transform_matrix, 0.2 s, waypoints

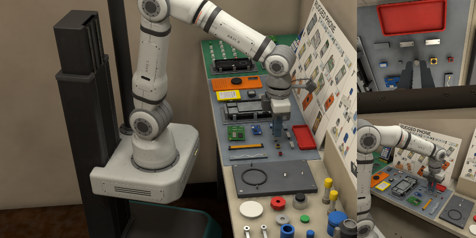R 465 -64 38, 0 0 -100, 31 -95 0, 13. Camera 584 -1363 930, -25 80 -55, 96 26 -6
matrix: 0.952 0.305 -0.003 0.465 0.305 -0.952 0.000 -0.064 -0.003 -0.001 -1.000 0.038; gripper: 0.013

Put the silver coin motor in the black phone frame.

matrix: 0.952 0.305 -0.002 0.465 0.305 -0.952 0.000 -0.065 -0.002 -0.001 -1.000 0.034; gripper: 0.020
